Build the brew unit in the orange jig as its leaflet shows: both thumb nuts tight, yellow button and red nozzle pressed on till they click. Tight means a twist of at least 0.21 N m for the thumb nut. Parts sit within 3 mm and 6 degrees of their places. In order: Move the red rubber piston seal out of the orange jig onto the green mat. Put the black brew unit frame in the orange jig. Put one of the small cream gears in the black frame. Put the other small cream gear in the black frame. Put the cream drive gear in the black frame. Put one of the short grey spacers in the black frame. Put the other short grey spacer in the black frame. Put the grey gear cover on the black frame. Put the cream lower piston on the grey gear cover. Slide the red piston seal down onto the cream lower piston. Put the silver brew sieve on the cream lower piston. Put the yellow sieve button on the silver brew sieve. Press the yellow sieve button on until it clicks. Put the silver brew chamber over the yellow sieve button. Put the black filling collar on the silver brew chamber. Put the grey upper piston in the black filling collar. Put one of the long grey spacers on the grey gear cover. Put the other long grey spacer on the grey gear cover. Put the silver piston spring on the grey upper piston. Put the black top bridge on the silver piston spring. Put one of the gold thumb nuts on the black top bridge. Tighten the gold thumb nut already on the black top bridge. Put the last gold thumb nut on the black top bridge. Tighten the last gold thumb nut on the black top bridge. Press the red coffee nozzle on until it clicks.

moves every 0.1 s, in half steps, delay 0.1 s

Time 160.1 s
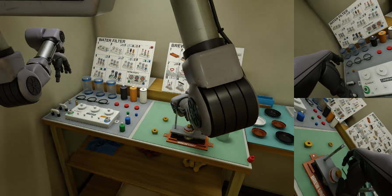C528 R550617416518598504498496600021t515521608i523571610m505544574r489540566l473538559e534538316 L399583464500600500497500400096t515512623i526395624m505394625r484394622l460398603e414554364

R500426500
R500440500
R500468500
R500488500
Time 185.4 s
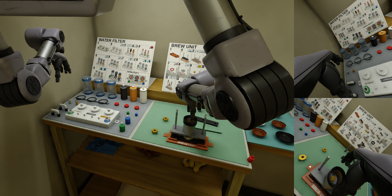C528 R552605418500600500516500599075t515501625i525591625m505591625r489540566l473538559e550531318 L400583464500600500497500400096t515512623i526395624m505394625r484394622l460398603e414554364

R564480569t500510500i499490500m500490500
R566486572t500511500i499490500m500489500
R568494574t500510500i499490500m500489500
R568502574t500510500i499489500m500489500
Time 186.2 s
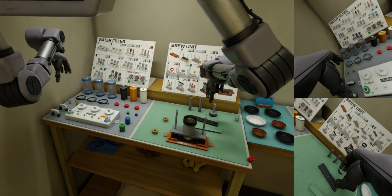C528 R581604449499600499516501599027t515525625i522568626m505568625r489540566l473538559e563536350 L400583464500600500497500400096t515512623i526395624m505394625r484394622l460398603e414554364

R561534566t500504499i500496499m500497499
R560538565t500501500i500499500m500499500
R547542551t500501500
R533542535
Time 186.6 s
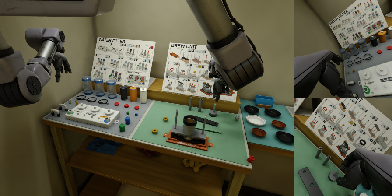C528 R594612463499600500516500599022t515528624i522565625m505565625r489540566l473538559e558539371 L400583464500600500497500400096t515512623i526395624m505394625r484394622l460398603e414554364

R516528518
hold
hold
hold
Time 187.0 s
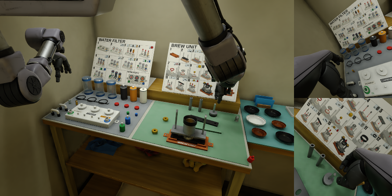C528 R597617467499600500516500599022t515528624i522566626m505565625r489540566l473538559e557540377 L400583464500600500497500400096t515512623i526395624m505394625r484394622l460398603e414554364

R489518500
R480536502
R484542501
R494536500
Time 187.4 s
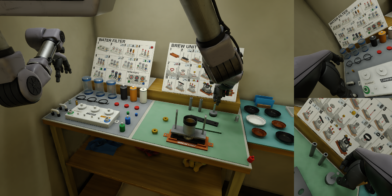C528 R594622467499600500516500599022t515528624i522566626m505565625r489540566l473538559e553541380 L399583464500600500497500400096t515512623i526395624m505394625r484394622l460398603e414554364

R500522500
R499510501
hold
R501500499
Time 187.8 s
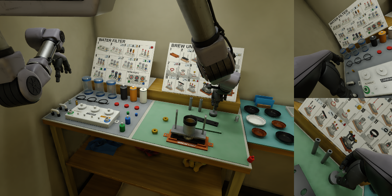C528 R594626467500600500516500599022t515528624i522566626m505565625r489540566l473538559e552541383 L400583464500600500497500400096t515512623i526395624m505394625r484394622l460398603e414554364

R501500499t500502500i500497500m500498500
Rt500505500i499494500m500495500
Rt500505500i499494500m500495500
Rt500505500i499494500m500494500
Rt500505500i499494500m500494500
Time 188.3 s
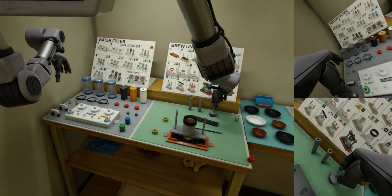C528 R594626467500600500516500599012t515533625i522560626m505561626r489540566l473538559e552541382 L400583464500600500497500400096t515512623i526395624m505394625r484394622l460398603e414554364

Rt500505500i499493500m500494500
Rt500505500m500494500
Rt500502499m500499499
Rt501510497i499493497m500497498r500500499l500500499
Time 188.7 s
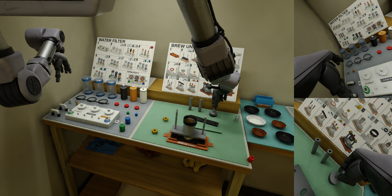C528 R594626467500600500516500599003t515536625i521555627m505553626r489540566l473538559e552541382 L399583464500600500497500400096t515512623i526395624m505394625r484394622l460398603e414554364

Rt502518493i499489495m500494496r500500497l500500497
Rt503523491i499488495m500492496
Rt503518493i499489496m500494497r500500497l500500498
Rt502514495i499490496m500496498r500500497l500500498
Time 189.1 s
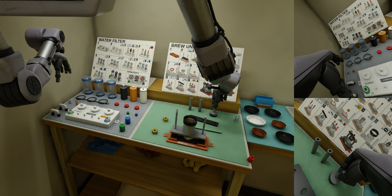C528 R594626467500600500516500599000t515538624i521555626m505552624r489540563l473538556e552541382 L399583464500600500497500400096t515512623i526395624m505394625r484394622l460398603e414554364

Rl500500498
Rr500500497l500500498
R499496499l500501498
R493480493t503514495r500501497l500501498
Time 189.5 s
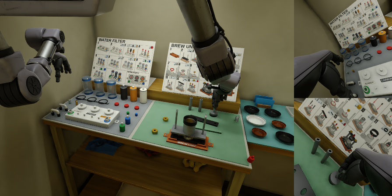C528 R594626467500600500516500599000t515538624i521555626m505552624r489540559l473538554e552541382 L399583464500600500497500400096t515512623i526395624m505394625r484394622l460398603e414554364

R487458482
R472440466
R457432450t503516494i499488496r500501499l500501499
R450428443t503518493i499487495m500495497
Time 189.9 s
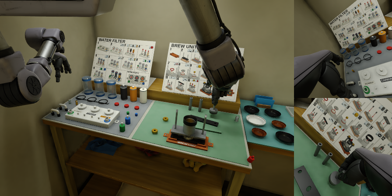C528 R590616461500600500516500599000t515538624i521555626m505552624r488541557l473539552e556541364 L400583464500600500497500400096t515512623i526395624m505394625r484394622l460398603e414554364

R449426441t503520492i499486494m500494497r500501499l500501499
R446430441l500501499
R443434438
R439446431
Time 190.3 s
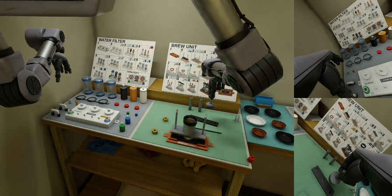C528 R578600448501600500516500599000t515539624i521555626m505552624r488543556l472540551e565532343 L399583464500600500497500400096t515512623i526395624m505394625r484394622l460398603e414554364

R435458427499498501500
R430474424
R430490421
R430506421
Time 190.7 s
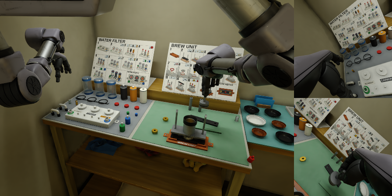C528 R564592432501600500516500599000t515539624i521555626m505552624r488543556l472540551e568522328 L400583464500600500497500400096t515512623i526395624m505394625r484394622l460398603e414554364

R431514422
R442524434
R458530452
R477522475
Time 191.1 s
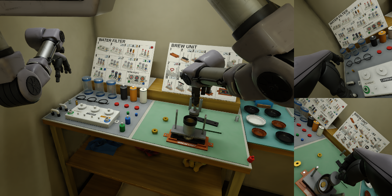C528 R550596417500600500516500599000t515539624i521555626m505552624r488543556l472540551e552526314 L399583464500600500497500400096t515512623i526395624m505394625r484394622l460398603e414554364

hold
hold
hold
R501506499504500504500
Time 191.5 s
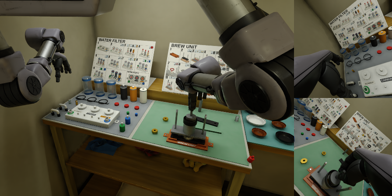C528 R548598415500600499515501599000t515539624i521555626m505552624r488543556l472540551e550527313 L400583464500600500497500400096t515512623i526395624m505394625r484394622l460398603e414554364

R501512499508500506500
R501514499
R499512499
R500506500
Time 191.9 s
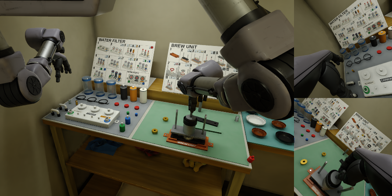C528 R548600415498600503515497599000t515539624i521555626m505552624r488543556l472540551e550527312 L399583464500600500497500400096t515512623i526395624m505394625r484394622l460398603e414554364

hold
hold
hold
R500508500
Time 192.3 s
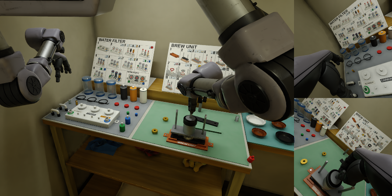C528 R549601415498600503515497599000t515539624i521555626m505552624r488543556l472540551e550527312 L399583464500600500497500400096t515512623i526395624m505394625r484394622l460398603e414554364

R500516500
R499520501
R500518500
R501514499t505520492i499485494
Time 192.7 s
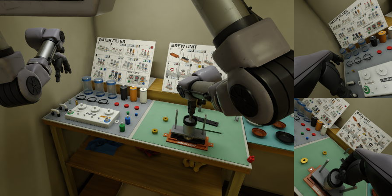C528 R548605415498600503515497599000t515539624i521555626m505552624r488543556l472540551e546530313 L399583464500600500497500400096t515512623i526395624m505394625r484394622l460398603e414554364

R500508500t503515494i499489495m500496498
R500504500t501505499i500496499m500499500
Rt499500500i500501500m500501500
Rt500499500
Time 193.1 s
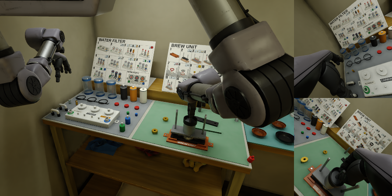C528 R549606415498600503515497599003t515537624i521557626m505553624r488543556l472540551e546530313 L400583464500600500497500400096t515512623i526395624m505394625r484394622l460398603e414554364

Rm500501500
Rt500499500i500501500m500501500
Rt500497500i500503500m500504500
Rt500493499i501508499m500509500r500499503l500499502
Rt500490500i501510499m500513501r500498506l500499504
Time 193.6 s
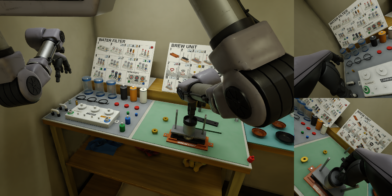C528 R549606415498600503515497599014t515532624i522562626m505560624r488542557l472540552e546530313 L399583464500600500497500400096t515512623i526395624m505394625r484394622l460398603e414554364

Rr500497506l500499504
Rt500496501i500503500r500499506l500499505
Rt500499500r500500504l500499504
Rr500500503l500499503
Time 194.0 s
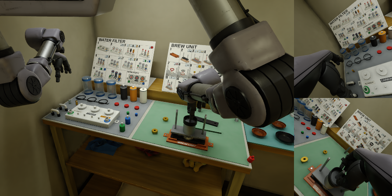C528 R549606415498600503515497599026t515526625i522567625m505567625r489540564l473538557e546530313 L399583464500600500497500400096t515512623i526395624m505394625r484394622l460398603e414554364

Rl500499502
Rr500500501
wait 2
R501464501
R502430509
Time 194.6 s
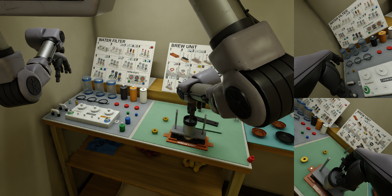C528 R548603415497600503516497599026t515526624i522567625m505567625r489540566l473537559e548528312 L399583464500600500497500400096t515512623i526395624m505394625r484394622l460398603e414554364

R513432534
R520452566
R528474589
R534494599
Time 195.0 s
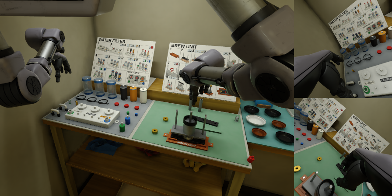C528 R553592427498600503515497599026t515526624i522567625m505567625r489540566l473537559e559527322 L400583464500600500497500400096t515512623i526395624m505394625r484394622l460398603e414554364

R534504602499500499500
R531504602
R531504602
R531506605500500497500
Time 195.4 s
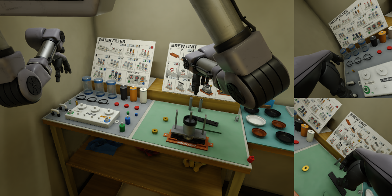C528 R560593450498600502515498599026t515526624i522567625m505567625r489540566l473537559e555540343 L399583464500600500497500400096t515512623i526395624m505394625r484394622l460398603e414554364

R528506602
R527508603497502497500
R526520599
R519534589497500497500
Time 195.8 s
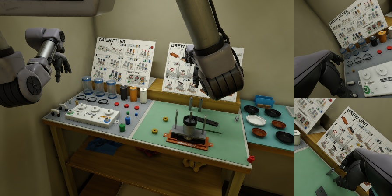C528 R566596472499600500516500599026t515526624i522567625m505567625r489540566l473537559e547546368 L400583464500600500497500400096t515512623i526395624m505394625r484394622l460398603e414554364

R510558558
R503576527
R501580501
R502570496
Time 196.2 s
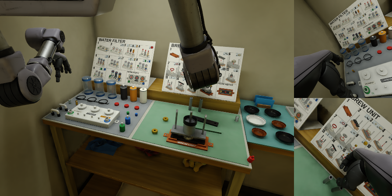C528 R567610481499600499515501599026t515526624i522567625m505567625r489540566l473537559e540548381 L399583464500600500497500400096t515512623i526395624m505394625r484394622l460398603e414554364

R500542497
hold
R501502499
hold
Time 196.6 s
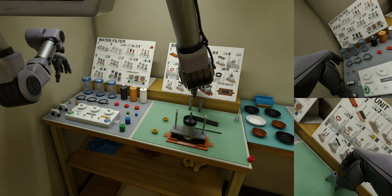C528 R568615480500600500515501599026t515526624i522567625m505567625r489540566l473537559e538548382 L400583464500600500497500400096t515512623i526395624m505394625r484394622l460398603e414554364

R497502500
R489514502
R483526505
R487530504
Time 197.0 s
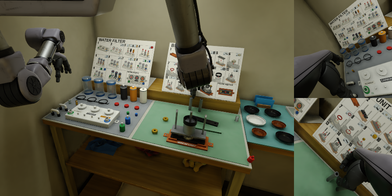C528 R565618481500600499516501599026t515526624i522567625m505567625r489540566l473537559e536548384 L399583464500600500497500400096t515512623i526395624m505394625r484394622l460398603e414554364

R497528500
R500526497
R499526499
R499516501
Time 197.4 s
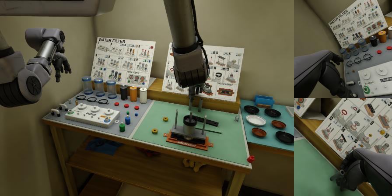C528 R565624481500600500515501599026t515526624i522567625m505567625r489540566l473537559e534548386 L399583464500600500497500400096t515512623i526395624m505394625r484394622l460398603e414554364

R501508501
hold
hold
Rt500501500i500498500m500499500
Rt500505500i500495500m500495500
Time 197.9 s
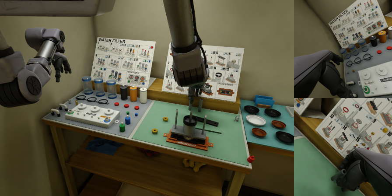C528 R565625481500600500515500599026t515526624i522567625m505567625r489540566l473537559e534548387 L400583464500600500497500400096t515512623i526395624m505394625r484394622l460398603e414554364

hold
Rt500504500i500495500m500495500
Rt500504500i500495500m500495500
Rt500504500i500495500m500495500
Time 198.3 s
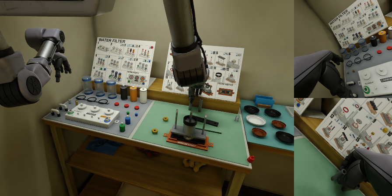C528 R565625481500600500515500599014t515532624i522560625m505561625r489540566l473537559e534548387 L399583464500600500497500400096t515512623i526395624m505394625r484394622l460398603e414554364

Rt500504500i499495500m500495500
Rt500499500i500499500m500495500
Rm500495500
Rm500495500
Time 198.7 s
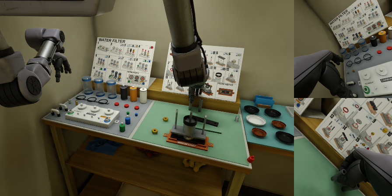C528 R565625481500600500515500599011t515531625i521559626m505555626r489540566l473537559e534548387 L399583464500600500497500400096t515512623i526395624m505394625r484394622l460398603e414554364

Rt501511497i499494498m500498498r500500499
Rt502518495i499491497m500496497r500500497l500500497
Rt501516495m500497497
Rt502515496i499490497m500496498r500500497
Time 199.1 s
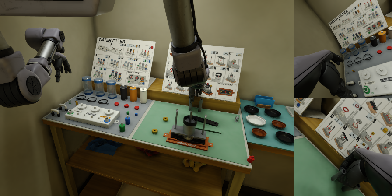C528 R565625481500600500516500599006t514535624i521558626m505553624r489540563l473537557e534548387 L399583464500600500497500400096t515512623i526395624m505394625r484394622l460398603e414554364

Rt502515495i499489496r500500497l500500498
Ri499488496m500496498l500500498
Rr500500497l500500498
R500496500t503515495l500501498
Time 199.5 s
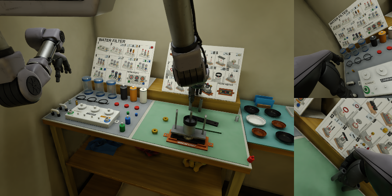C528 R565625481500600500516500599005t514535624i521559626m505553624r489540560l473537555e534548387 L399583464500600500497500400096t515512623i526395624m505394625r484394622l460398603e414554364

R500480500t503516495i499487495r500501497l500501498
R499462496l500501498
R487446477t503516494i499486495m500496498r500501498l500501498
R471438454t503518494m500495498r500501499
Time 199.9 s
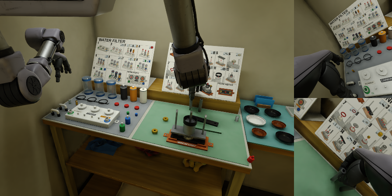C528 R564617479500600500516500599005t514535624i521559626m505552624r488541557l473539552e536549380 L400583464500600500497500400096t515512623i526395624m505394625r484394622l460398603e414554364

R460434436t503519493i499485495r500501499l500501499
R456430429t504519493i499484494r500501499l500501499
R455434422r500501499
R457444418
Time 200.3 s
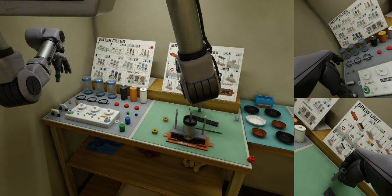C528 R555603464501600500516500599004t514536624i521559626m505551624r488542556l472540551e538551360 L400583464500600500497500400096t515512623i526395624m505394625r484394622l460398603e414554364

R456452410
R456456408
R457460406
R456460405
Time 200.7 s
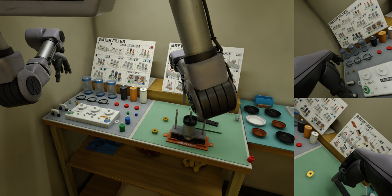C528 R545592444500600500516500599004t514536624i521559626m505551624r488543555l472540551e538547339 L399583464500600500497500400096t515512623i526395624m505394625r484394622l460398603e414554364

R456460405
R458466408
R464480419
R473496441
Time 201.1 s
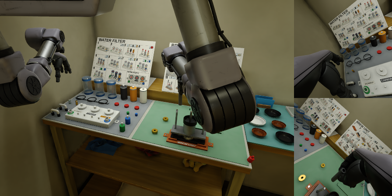C528 R537585425500600500516500599004t515536624i521559626m505551624r488543555l472540551e533540319 L400583464500600500497500400096t515512623i526395624m505394625r484394622l460398603e414554364

R483502467i499483493m500497499
R495502488
hold
hold
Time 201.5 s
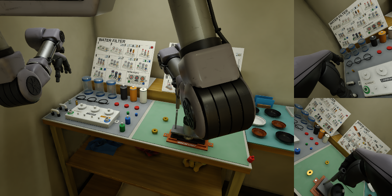C528 R535586420500600500516500599004t514536624i521558626m505551624r488543555l472540551e530539315 L400583464500600500497500400096t515512623i526395624m505394625r484394622l460398603e414554364

R503508497505500506500
R507514496512500510500
R507514496510500507500
R501512499504500504500
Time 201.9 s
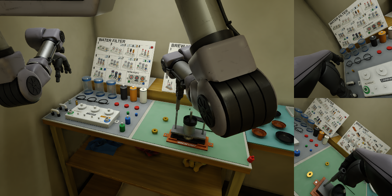C528 R536588420495600505516496599004t514536624i521558626m505551624r488543555l472540551e536534312 L400583464500600500497500400096t515512623i526395624m505394625r484394622l460398603e414554364

R497508500
R500508497
hold
Rm500499499
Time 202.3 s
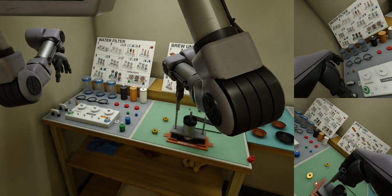C528 R535588420494600506516495599004t514536624i521559626m505551624r488543555l472540551e537534312 L400583464500600500497500400096t515512623i526395624m505394625r484394622l460398603e414554364

R499506499
R499498499
R499490499
hold
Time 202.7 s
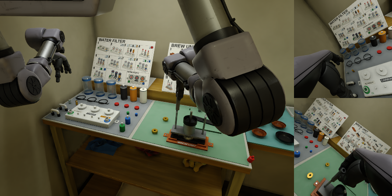C528 R535587420494600506516495599004t514536624i521559626m505552624r488543555l472540551e537534312 L399583464500600500497500400096t515512623i526395624m505394625r484394622l460398603e414554364

hold
R500498500
hold
R500500500
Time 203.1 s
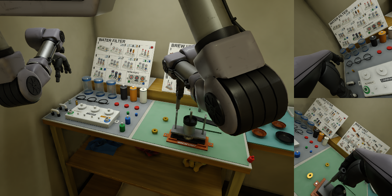C528 R535586420494600506516495599004t514536624i521559626m505552624r488543555l472540551e538533312 L400583464500600500497500400096t515512623i526395624m505394625r484394622l460398603e414554364

R499508501
R499514501
R499512501i499482492
hold
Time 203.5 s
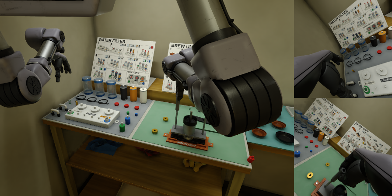C528 R535589420494600506516495599004t514536624i521559626m505552624r488543555l472540551e536535312 L399583464500600500497500400096t515512623i526395624m505394625r484394622l460398603e414554364

hold
hold
R501518499501500501500
R503540497504500502500
R501556499
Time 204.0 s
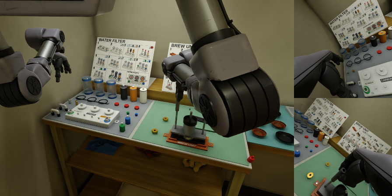C528 R535591420494600506516495599004t514536624i521559626m505552624r488543555l472540551e534535312 L400583464500600500497500400096t515512623i526395624m505394625r484394622l460398603e414554364

R500562500m500499500
R500566500
R501564499
R500554500
